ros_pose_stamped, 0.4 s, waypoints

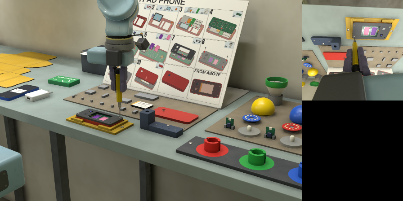R 434 -173 99, -1 1 -100, -25 97 1, 12. Base. Camera -332 -830 421, 76 56 -34, 59 -81 -2
pose: {position: {x: 0.4345, y: -0.1725, z: 0.0992}, orientation: {x: 0.126, y: -0.992, z: -0.004, w: 0.006}}
gripper: {position: 0.0116}
base: {forward: 0.0000, left: 0.0000, turn_left: 0.000}

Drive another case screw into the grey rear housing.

pose: {position: {x: 0.4378, y: -0.1705, z: 0.1039}, orientation: {x: 0.460, y: -0.888, z: -0.003, w: 0.003}}
gripper: {position: 0.0000}
